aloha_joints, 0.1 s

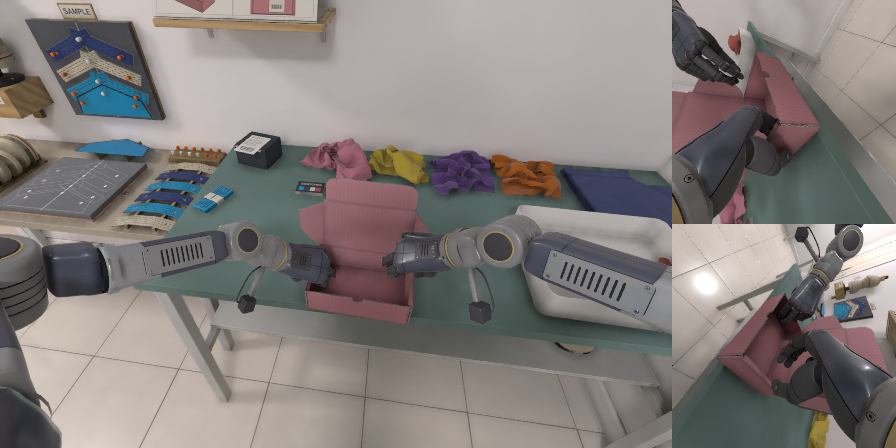R joints 39 86 -104 86 100 -32 -59, 564 -74 900, 46 0 -89, 2 100 1, 26, tips 15 27 124, 23 68 125, 6 68 124, -10 40 66, -21 39 59. L joints 42 80 -111 76 119 -28 -89, 579 124 825, 49 -1 -87, 2 100 0, 4, tips 12 -36 123, 22 -55 124, 4 -56 123, -10 -44 55, -22 -42 50. Torso joints 554. Base. Head 8 42. Camera 110 11 1422, 74 10 -67, 14 -99 0
[0.738, 1.388, -1.940, 1.331, 2.070, -0.484, -1.554, 0.04, 0.012, -0.036, 0.123, 0.022, -0.055, 0.124, 0.004, -0.056, 0.123, -0.010, -0.044, 0.055, -0.022, -0.042, 0.050, 0.689, 1.505, -1.808, 1.507, 1.752, -0.557, -1.028, 0.27, 0.015, 0.027, 0.124, 0.023, 0.068, 0.125, 0.006, 0.068, 0.124, -0.010, 0.040, 0.066, -0.021, 0.039, 0.059, 0.554, 0.000, 0.000, 0.000, 0.140, 0.732]

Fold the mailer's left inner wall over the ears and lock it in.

[0.727, 1.345, -1.941, 1.287, 2.072, -0.501, -1.592, 0.07, 0.013, -0.035, 0.123, 0.023, -0.058, 0.124, 0.003, -0.059, 0.123, -0.010, -0.043, 0.056, -0.022, -0.042, 0.050, 0.703, 1.426, -1.834, 1.466, 1.719, -0.537, -1.095, 0.33, 0.015, 0.024, 0.124, 0.024, 0.070, 0.126, 0.006, 0.070, 0.125, -0.010, 0.040, 0.067, -0.021, 0.039, 0.059, 0.552, 0.000, 0.000, 0.000, 0.139, 0.731]
